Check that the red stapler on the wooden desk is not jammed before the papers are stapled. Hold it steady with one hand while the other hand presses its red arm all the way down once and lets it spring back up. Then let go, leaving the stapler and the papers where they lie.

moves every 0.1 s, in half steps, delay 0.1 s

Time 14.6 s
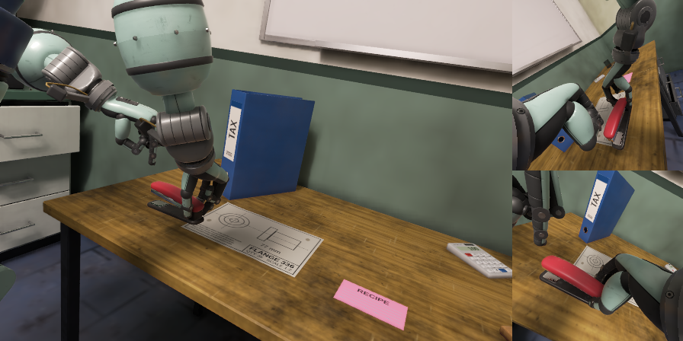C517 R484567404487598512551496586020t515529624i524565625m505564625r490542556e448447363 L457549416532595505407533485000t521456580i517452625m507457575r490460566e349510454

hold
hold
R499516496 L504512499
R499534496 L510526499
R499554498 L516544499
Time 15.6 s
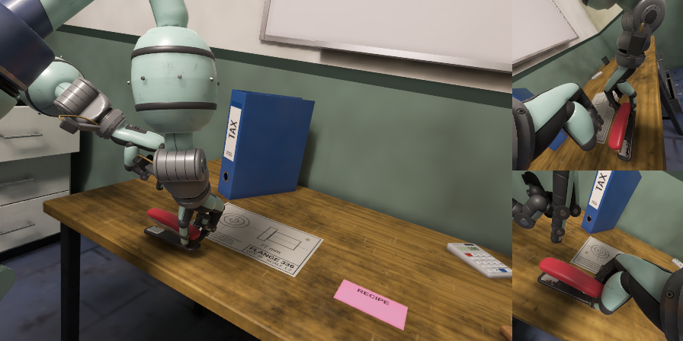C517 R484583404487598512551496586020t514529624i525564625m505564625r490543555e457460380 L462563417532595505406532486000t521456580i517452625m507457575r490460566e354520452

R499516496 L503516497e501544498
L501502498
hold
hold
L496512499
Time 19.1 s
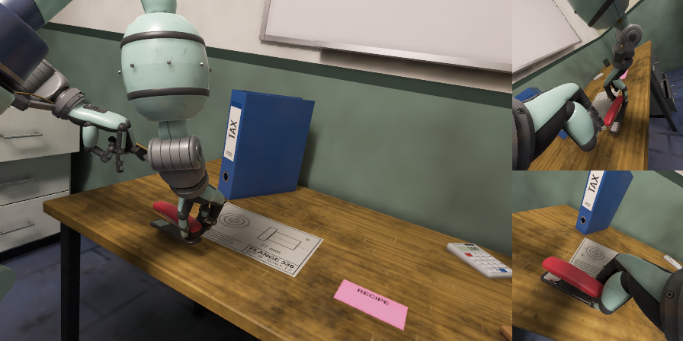C517 R484576404489598513559496580020t515529624i522564625m505564625r490543555e451456379 L441553414533594505407533485000t521456580i518455623m507457575r490460566e341527458

R536440495500536500500 L480492496
R560456497500538500500
R580478497500536500500e517508501
R593492497502536499500e539520511
R599500496502536499500
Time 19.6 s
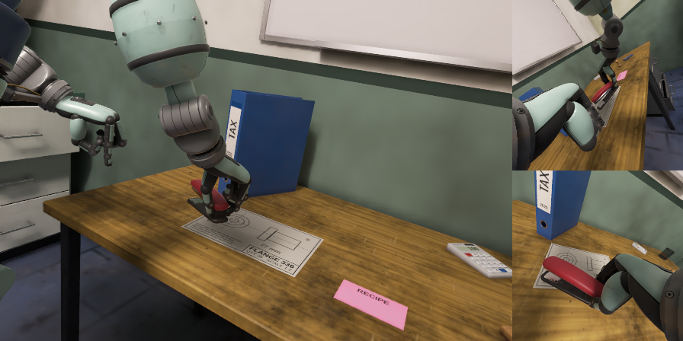C517 R501564404494598516584496554020t515529624i522564625m505564625r490543555e443448371 L438552413533594505407533485000t521456580i518455623m507457575r490460566e338526460

R601500497500538500500
R599500498500538500500
R599500498500538500500
R599500496502536499500t504539481i499478491
R599500498501536498500
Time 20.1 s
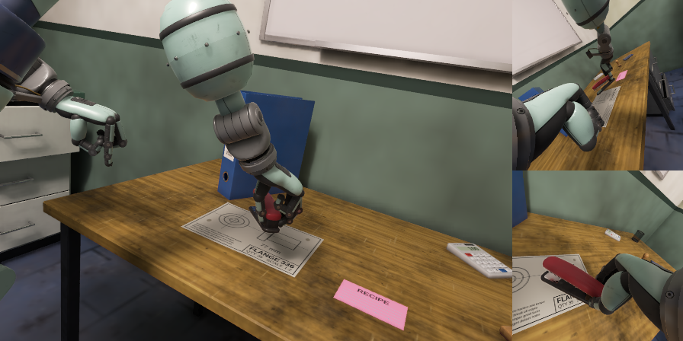C517 R525565403498598517596497526020t515529624i522564625m505563625r490543555e452453373 L438552414533594505407533485000t521456580i518455623m507457575r490460566e338526460

R598500498499536498500
R598498498499538498500
R599498498502538499500
R597500496502536499500
R599500496501536498500
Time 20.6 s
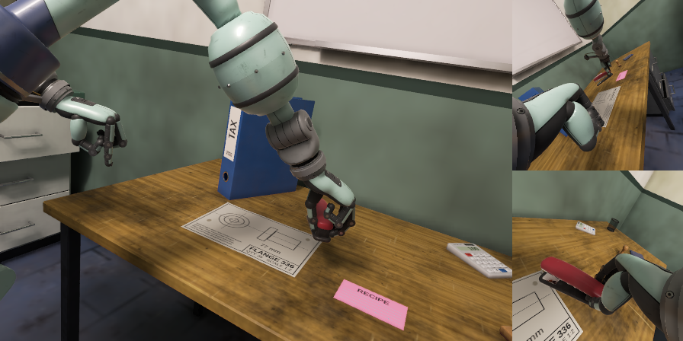C517 R554566403504598517599497490020t514529624i524564625m505564625r490543555e468465374 L438552414533594505407533485000t521456580i518455623m507457575r490460566e338526460

R599500498499538498500e557580529 L499498496
R598500500499538498500e557590529
R596498499502536499500e556602533
R591498496501532498500e550610533
R579498497501528498500e547618532
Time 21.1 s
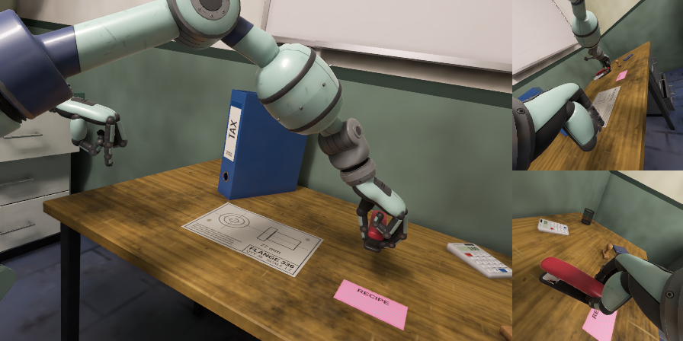C517 R581566403510599514591497458020t514529624i524564625m505564625r490543555e481484379 L438552413533594505407533485000t521456580i518455623m507457575r490460566e338526460

R556498498501522498500e536606523
R535494498501516498500e527588515
R515494495e519560509
Re511538509
hold
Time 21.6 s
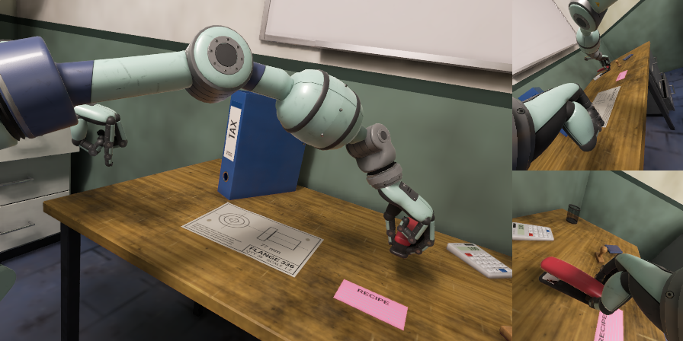C517 R590567403512598513585497447020t514529624i524564625m505564625r490543555e486497381 L438552413533594505407533485000t521456580i518455623m507457575r490460566e338526460

hold
R495496497
hold
R494504495
R494522495
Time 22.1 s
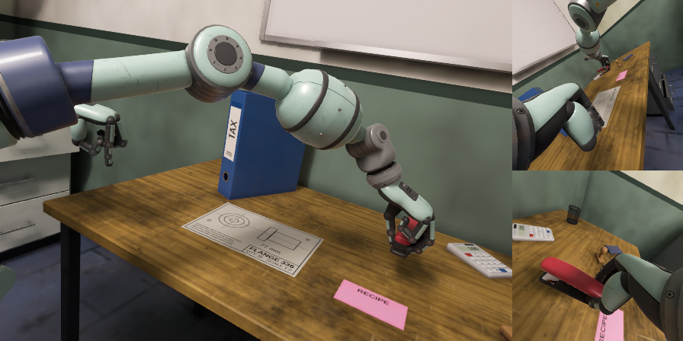C517 R590567403512598513585496447020t514529624i524564625m505564625r490543555e486497381 L438552413533594505407533485000t521456580i518455623m507457575r490460566e338526460

R494544495e507562523
R497560497e506578527
R495562497e506580525
R495554497e509574516
R494542495e507566510
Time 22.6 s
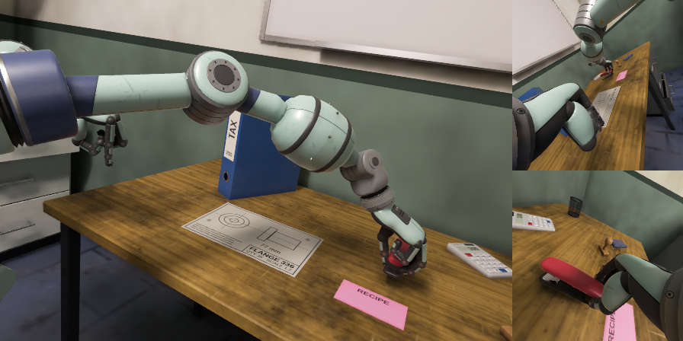C517 R590580403512598513585496447020t514529624i524564625m505564625r490543555e486506385 L438552414533594505407533485000t521456580i518455623m507457575r490460566e338526460

R494532495e507558508
R494524495500500500500t502521493i498488496m500489495e504554505
R497508497t501500500i500500501m500499500e504542501
R494502495t500499500i500501500m500501500e504534501
R494502495
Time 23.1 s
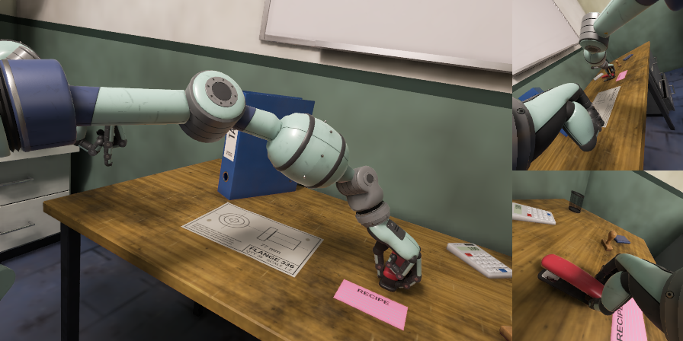C517 R590587403512598513585496447023t515527624i523565626m505565625r490543555e486514387 L438552413533594505407533485000t521456580i518455623m507457575r490460566e338526460

Ri500501499m500501499
Rt500500499i500501500m500501500
Rt500496500i500505500m500505500r500500501
Rt500491500i500509500m500509500r500498505
Rt500489500i500511500m501511500r500499505
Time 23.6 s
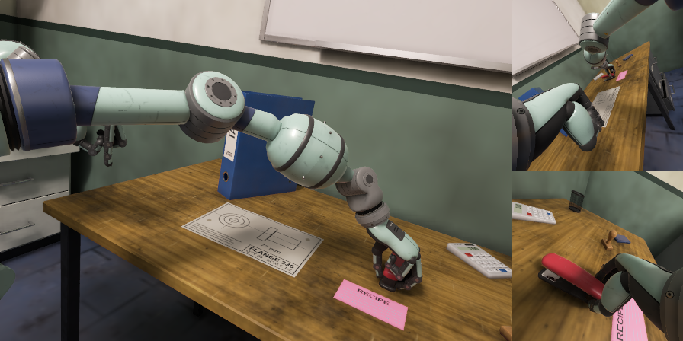C517 R590587403512598513585496447029t514525624i524569625m505569625r490543556e485514388 L438552413533594505407533485000t521456580i518455623m507457575r490460566e338525460

Rt501490500i500511500m501511500r500499505
R494488495t501491500i500510500m501510500r500499505
R496472495t500493500r500499505
R496452495r500499504
R495434497
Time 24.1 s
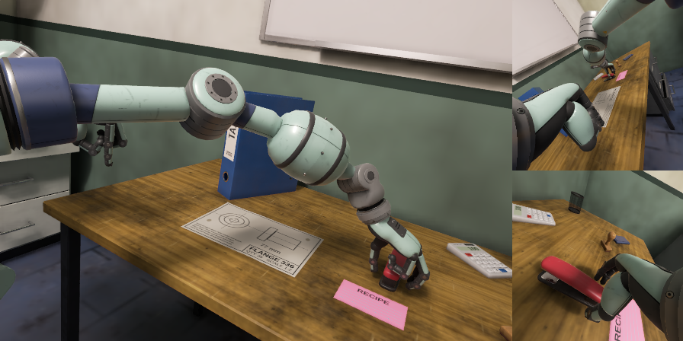C517 R590584403512598513585496447058t515511624i524584625m506584625r490541564e485512388 L438552413533594505407533485000t521456580i518455623m507457575r490460566e338525460

R491422498
R486418502
R478420509
R463428517
R458440521
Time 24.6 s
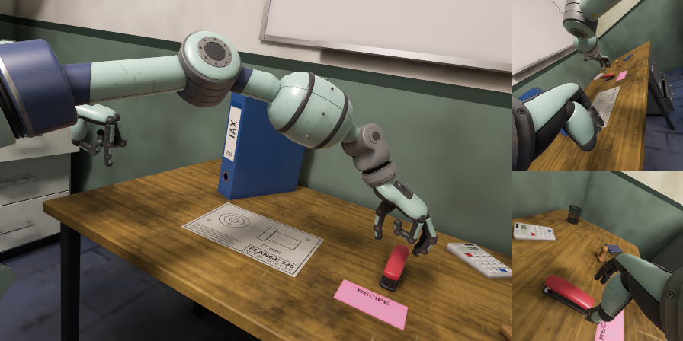C517 R587565405512598513585496447060t515509624i524584625m506584625r490541566e482499388 L438552413533594505407533485000t521456580i518455623m507457575r490460566e338525460

R465456517
R479476508
R492490500
hold
hold
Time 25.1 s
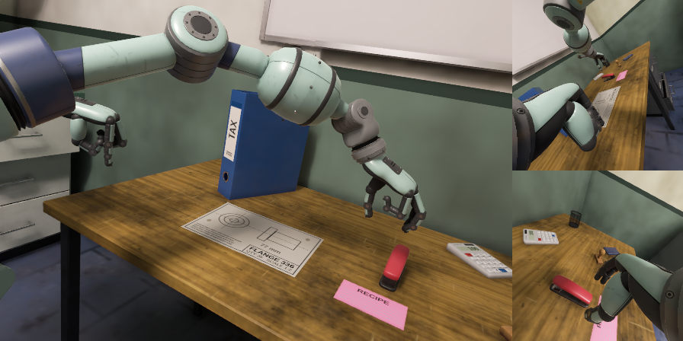C517 R582557408512598513585496447060t515509624i524584625m506584625r490541566e475491392 L438552413533594505407533485000t521456580i518455623m507457575r490460566e338525460

hold
hold
hold
hold
hold
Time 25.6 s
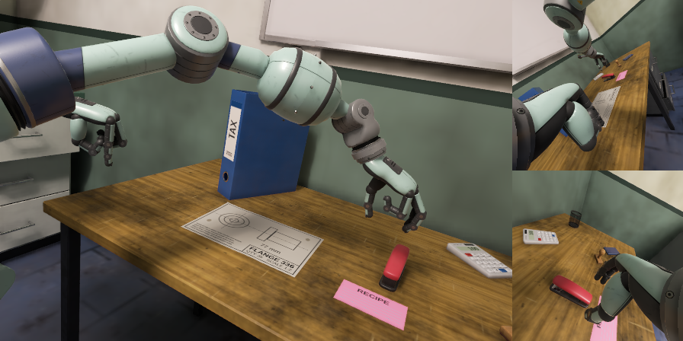C517 R582557408512598513585496447060t515509624i524584625m506584625r490541566e475491392 L438552413533594505407533485000t521456580i518455623m507457575r490460566e338525460

hold
hold
hold
hold
hold
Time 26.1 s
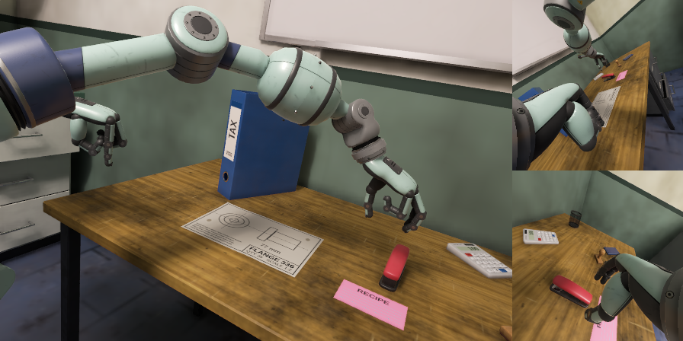C517 R582557408512598513585496447060t515509624i524584625m506584625r490541566e475491392 L438552413533594505407533485000t521456580i518455623m507457575r490460566e338525460

done
